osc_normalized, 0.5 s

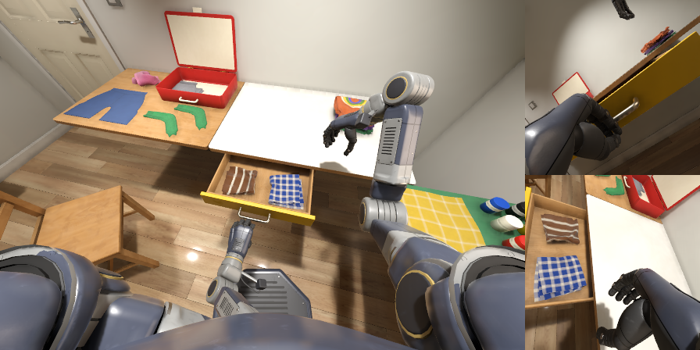R 520 -251 927, -13 -11 -98, 75 63 -17, 52, tips 15 13 124, 21 80 125, 4 80 125, -13 81 122, -28 83 110. L 332 43 682, 64 -16 -75, -73 18 -66, 0, tips 14 -41 123, 21 -51 125, 4 -50 125, -13 -51 122, -27 -53 109. Base. Head 0 54. Camera 105 -1 1351, 58 0 -81, 0 -100 0

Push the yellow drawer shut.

[-0.002, 0.001, 0.001, 0.000, 0.000, 0.000, -0.08, 0.000, 0.000, 0.000, 0.000, 0.000, 0.000, 0.000, 0.000, 0.000, 0.000, 0.000, 0.000, 0.000, 0.000, 0.000, 0.255, -0.067, 0.000, 0.000, 0.000, 0.000, 1.00, 0.000, 0.000, 0.000, 0.000, 0.000, 0.000, 0.000, 0.000, 0.000, 0.000, 0.000, 0.000, 0.000, 0.000, 0.000, -0.002, 0.001, 0.000, 0.000, 0.000]
